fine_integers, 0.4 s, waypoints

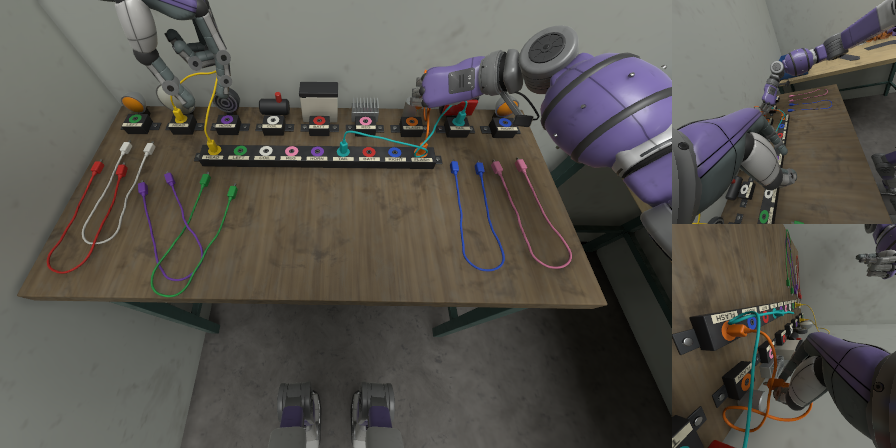R 662 -178 92, 71 18 -68, -24 97 1, 2, tips 16 35 123, 17 58 125, 7 44 63, -10 42 56. L 451 159 265, -23 -10 -97, -41 91 1, 14, tips 15 -26 124, 15 -67 126, 6 -44 75, -10 -40 66. Base. Head 0 62. Camera 155 0 482, 47 0 -88, 0 -100 0
66169,-17784,9214,-2760,23021,1332,156,1575,3492,12322,1659,5848,12453,665,4449,6328,-1004,4221,5621,45091,15859,26482,6126,-28253,706,1407,1498,-2624,12444,1531,-6688,12553,615,-4373,7456,-987,-4016,6610,0,0,0,14,10800

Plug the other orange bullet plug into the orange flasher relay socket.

66671,-17568,6788,-2858,22886,1259,0,1700,4996,11783,1864,4285,11847,664,4450,6318,-1001,4183,5657,45067,15859,26494,6122,-28247,717,1456,1515,-2645,12442,1469,-6717,12555,608,-4366,7448,-990,-4034,6567,-8,1,-1,18,10796
